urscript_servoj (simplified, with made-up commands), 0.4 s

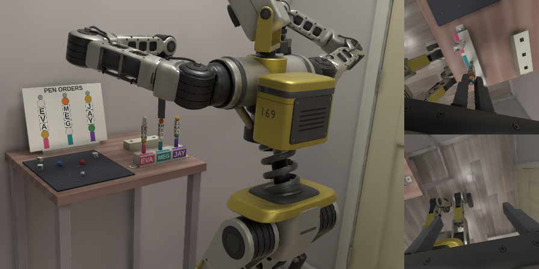R joints 110 72 -70 128 -59 115 -116, 278 -275 271, 0 0 -100, 0 -100 0, 110. L joints 103 34 -94 114 102 -88 138, 373 94 153, 0 0 -100, 85 -52 0, 12. Torso joints 378. Base. Camera -796 860 501, 75 -60 -28, -61 -79 6
right: servoj([1.9123, 1.2594, -1.2293, 2.2421, -1.0343, 2.0023, -2.0191])
right: rq_move(0)
left: servoj([1.8062, 0.6000, -1.6467, 1.9912, 1.7746, -1.5434, 2.4054])
left: rq_move(227)
set_torso([0.378])
set_base([0.000, 0.000, 0.0000])

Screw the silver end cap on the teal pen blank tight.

right: servoj([1.9138, 1.2585, -1.2286, 2.2407, -1.0327, 2.0038, -2.0187])
left: servoj([1.7623, 0.5997, -1.5954, 1.9900, 1.7517, -1.5836, 1.5469])
left: rq_move(233)
set_base([0.000, 0.000, 0.0001])
